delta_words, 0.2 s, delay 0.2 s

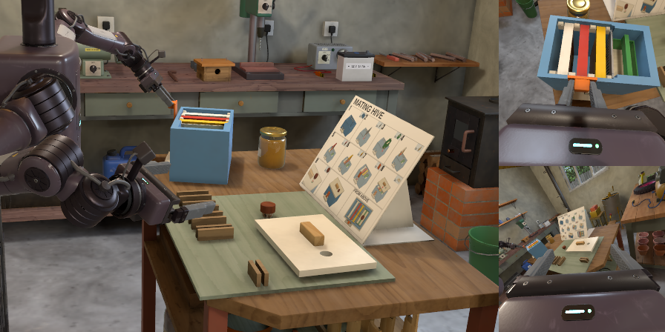R -88 420 1137, 62 15 77, 70 34 -63, 110. L -246 569 2394, 67 75 -2, -2 0 -100, 28. Base. Camera 792, 2 31 95, 100 -5 0

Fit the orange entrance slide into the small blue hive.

R right 0 tipaway 0 L down 29 tipaway 0 close 28 B500500500
